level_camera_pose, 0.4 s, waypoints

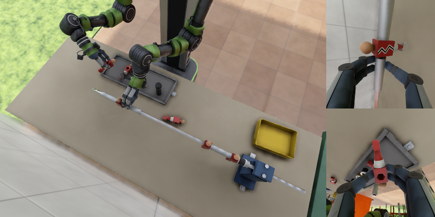R -302 791 552, 42 91 -3, -31 17 94, 22, tips 0 -20 145, 12 18 146, -12 19 146. L -167 758 300, -40 47 -79, 21 88 42, 17, tips 0 16 144, 12 -18 146, -12 -18 146. Base. Camera 889, -1 94 35, 100 1 0
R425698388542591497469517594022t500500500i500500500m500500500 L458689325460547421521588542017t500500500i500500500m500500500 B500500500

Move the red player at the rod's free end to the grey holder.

R434710397501600500446501584007t500516494i500487495m500486495 L458689325460547421521588542002t500486494i500513495m500513495
